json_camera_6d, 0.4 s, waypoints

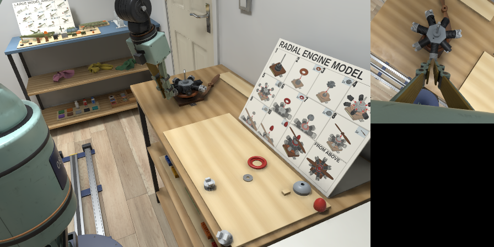R -71 -120 1099, 26 70 67, 74 30 -60, 10. Camera 1353, -9 -84 -53
{"arm": {"position": [-0.071, -0.120, 1.099], "rotation": [0.621, -0.652, 0.435, 0.739, 0.302, -0.602], "gripper": 0.010}}

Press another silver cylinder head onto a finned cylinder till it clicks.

{"arm": {"position": [-0.070, -0.121, 1.100], "rotation": [0.621, -0.652, 0.435, 0.739, 0.302, -0.603], "gripper": 0.010}}
